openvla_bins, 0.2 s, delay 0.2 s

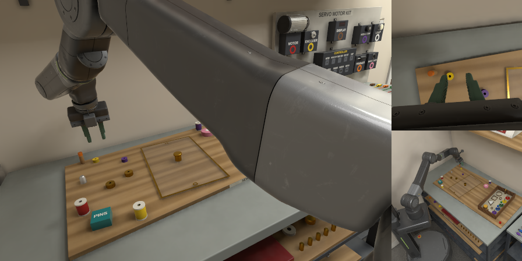R -337 21 762, -6 76 65, 91 -23 35, 34. Base. Camera 381, -9 -92 -38

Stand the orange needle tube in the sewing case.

116 137 129 129 128 128 79 128 128 128
